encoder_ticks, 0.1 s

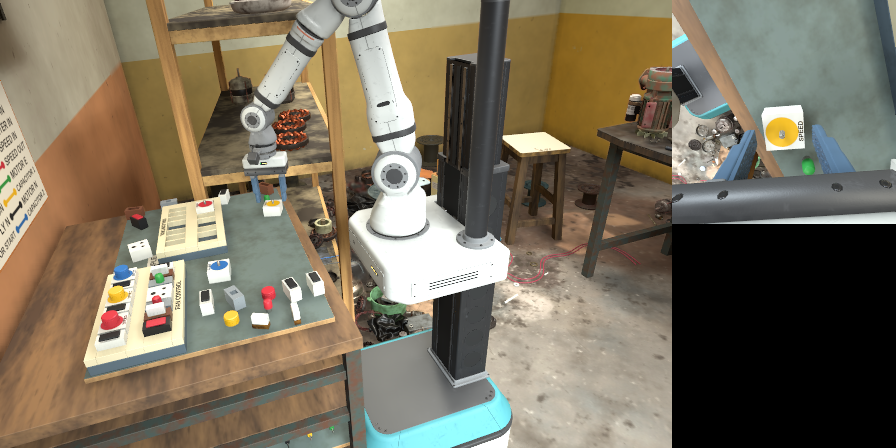R joints 30 6 134 0 40 -101, 357 -175 62, -1 0 -100, 94 -33 -1, 60. Torso joints 434. Base. Camera 485 962 566, -23 -85 -47, -95 30 -7
2394,2121,3575,2044,2500,903,60,434,0,0,2048

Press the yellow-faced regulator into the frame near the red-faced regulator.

2393,2141,3585,2044,2471,904,60,434,0,0,2048
